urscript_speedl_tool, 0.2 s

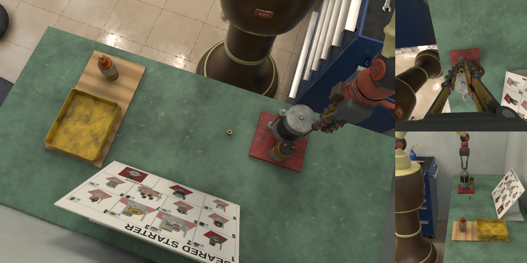R 340 691 231, 0 100 -1, -38 -1 -93, 22. Base. Camera 1741, 1 96 28, 100 -1 0

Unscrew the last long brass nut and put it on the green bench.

speedl(in_tool([0.002, -0.001, -0.002, 0.01, -0.03, 1.57]), a=5)
rq_move(255)
set_base([0.000, 0.000, 0.00])
